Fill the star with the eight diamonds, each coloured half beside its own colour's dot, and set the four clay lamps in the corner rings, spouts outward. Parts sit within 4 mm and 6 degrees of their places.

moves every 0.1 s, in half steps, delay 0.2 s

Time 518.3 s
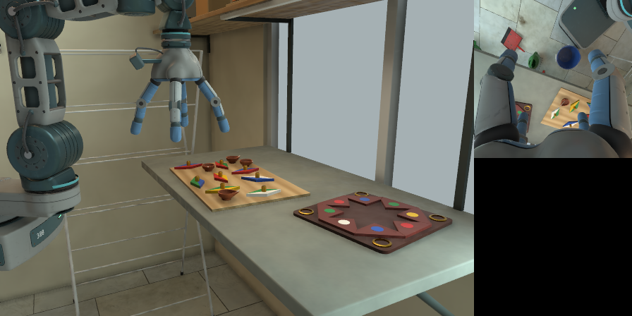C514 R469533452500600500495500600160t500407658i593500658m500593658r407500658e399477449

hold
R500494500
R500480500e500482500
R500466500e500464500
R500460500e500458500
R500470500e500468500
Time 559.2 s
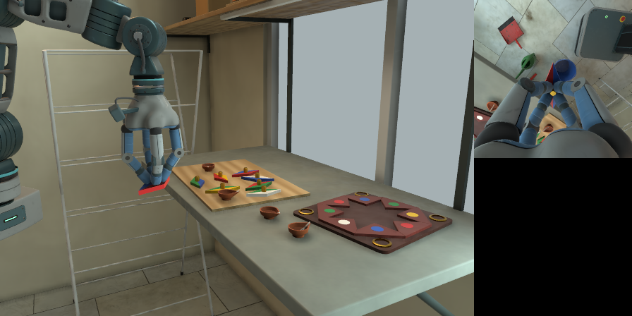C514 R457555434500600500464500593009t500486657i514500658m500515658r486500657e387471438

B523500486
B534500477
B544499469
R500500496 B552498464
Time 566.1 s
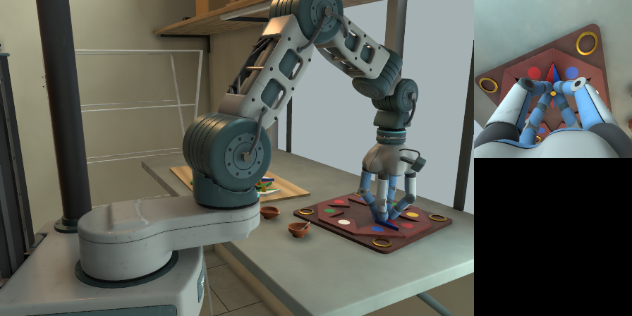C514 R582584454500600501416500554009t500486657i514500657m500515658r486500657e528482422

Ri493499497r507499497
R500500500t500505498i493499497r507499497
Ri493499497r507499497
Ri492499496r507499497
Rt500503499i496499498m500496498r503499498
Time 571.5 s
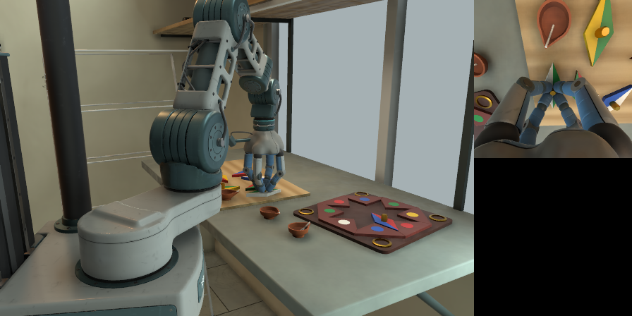C514 R517585510500600499542501591010t500485657i514500657m500514657r485500657e492480456

R500494500
R500486500r507500497
R507474496
R513464487
R530462472500502500500
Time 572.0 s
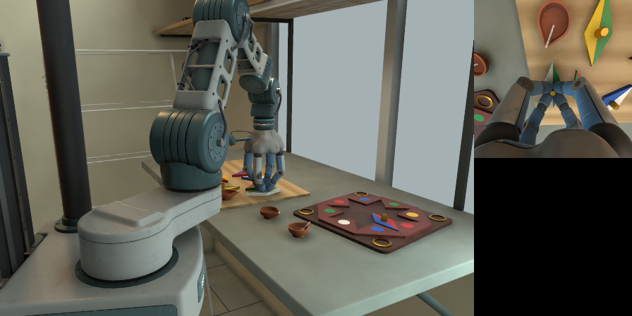C514 R517584510500600499542501591010t500485657i514500657m500514657r485500657e492479455

R547464454500504500500e507484463
R567474437500506500500
R582488424500508500500
R595496413500508500500
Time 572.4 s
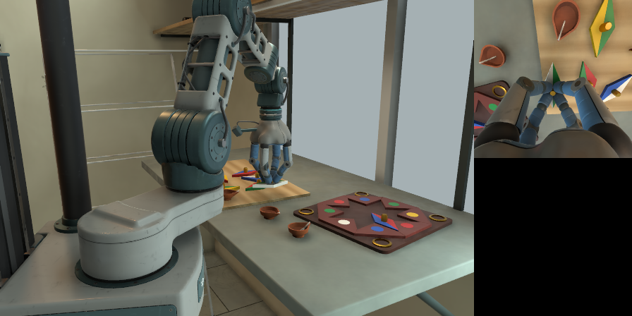C514 R523577505500600500544500590010t500485657i514500657m500514657r485500657e493477449

R597500410500506500500
R594500412500506500500
R594500412500508500500
R588502418498508501500
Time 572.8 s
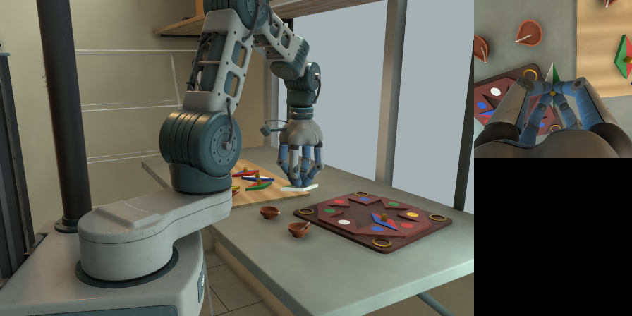C514 R542575487500600500548500588010t500485657i514500657m500514657r485500657e500475439

R575508428497506499500
R557514448499504498500
R537520465
R521524480500502500500
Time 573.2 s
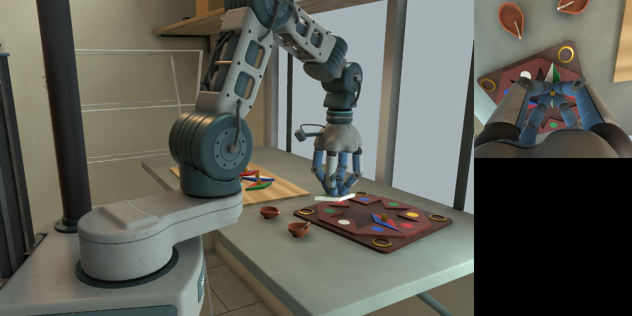C514 R560576470499600500552501585010t500485657i514500657m500514657r485500657e510476432

R507524493
R502518499
R498512501
R500506500
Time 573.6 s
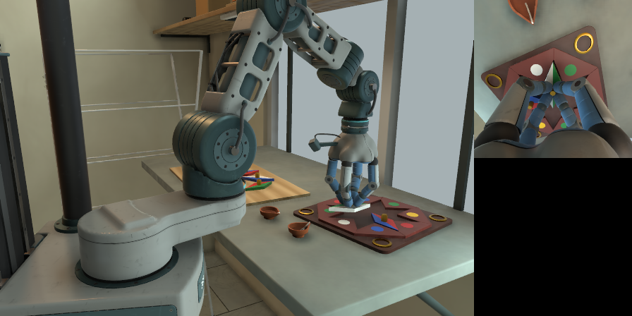C514 R565580465500600500554500584010t500485657i514500657m500514657r485500657e515477430

hold
hold
hold
R498504501
R499508503
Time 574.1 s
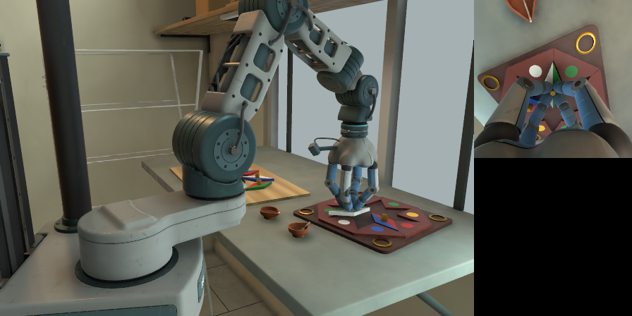C514 R565582465500600500554500584010t500485657i514500657m500514657r485500657e515478431

R499512503
R498514501
R500512500
R500508500
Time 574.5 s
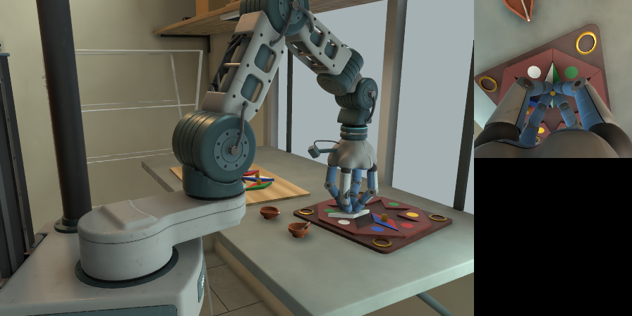C514 R565584465500600500554501584010t500485657i514500657m500514657r485500657e516478432

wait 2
Rt500502499i495500498m500494497r506500497
R500498500t500501500i498500499m500498499r502500499
R500496500t500499500i501500500m500501500r499500500
R500494500t500497500i503500500m500503500r497500500
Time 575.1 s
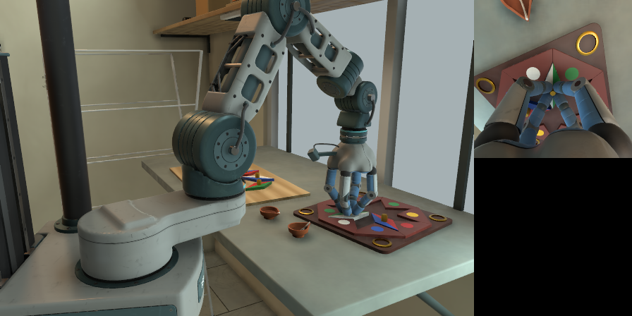C514 R565585465500600500554500584010t500485657i514500657m500514657r485500657e516479432

R500494500t500495500i505500500m500505500r495500500
Rt500496500
Ri504500500m500504500
Rt500499500r498500500
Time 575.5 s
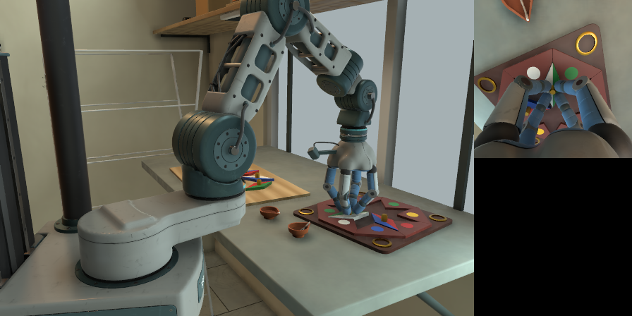C514 R565584465500600500554500584018t500481657i518500657m500518658r482500657e516478432

Rm500502500
R500494500t500499501
R500486500
R496474505
R488466512500498500500
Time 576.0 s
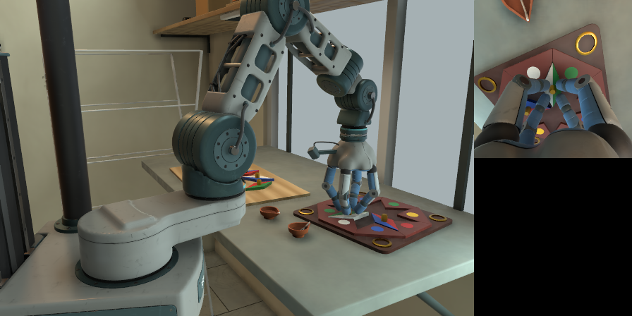C514 R565584466500600500554500584023t500479657i521500657m500521658r479500657e516478432

R474464530500494500500
R458470550500488500500
R442480569500484500500
R426490586500480500500
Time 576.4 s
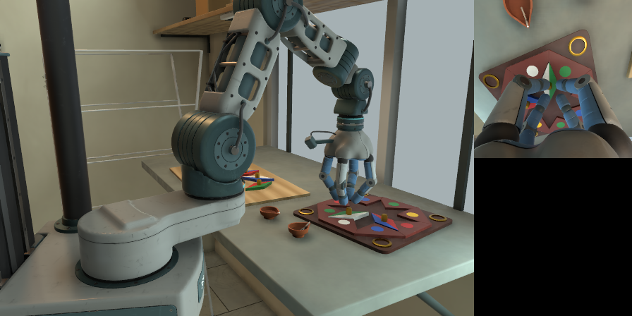C514 R562578468500600500552500585024t500479658i521500657m500522658r479500657e512477431

R420498594500480500500
R417500598500480500500
R417502598500478500500
R417500598500478500500
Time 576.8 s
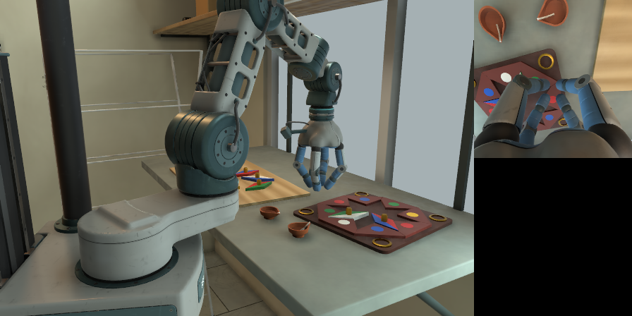C514 R548575485500600500540500591024t500479658i521500657m500522658r479500657e505476439

R416500596501478502500
R417500598501478502500
R424500589502480499500
R433500579502482499500
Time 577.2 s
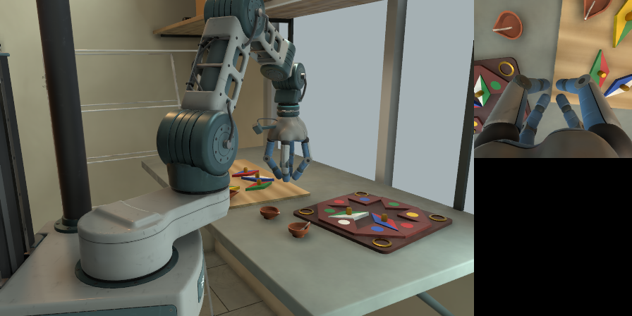C514 R531575506500600499526501597024t500479658i521500657m500522658r479500657e498479450

R450504559500486500500
R468512539501492502500
R482518520501496502500
R493520507
